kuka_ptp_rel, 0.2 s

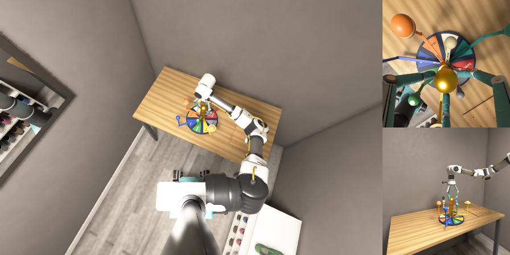R joints 56 25 -65 93 60 -100 151, 594 -89 980, 0 -1 -100, -3 -100 1, 52, tips 0 -32 199, 29 17 199, -27 16 199. Torso joints 527. Base. Camera 33 -6 2026, 36 1 -93, 1 -100 0

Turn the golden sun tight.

PTP_REL {A1 2.39, A2 1.09, A3 -3.39, A4 0.27, A5 2.33, A6 2.21, A7 -22.18}
GRIP(62.2)
SET_thumb({thumb_x 0.0, thumb_y -2.7, thumb_z 0.2})
SET_index({index_x 1.6, index_y 0.9, index_z -0.1})
SET_middle({middle_x -1.9, middle_y 1.4, middle_z -0.2})
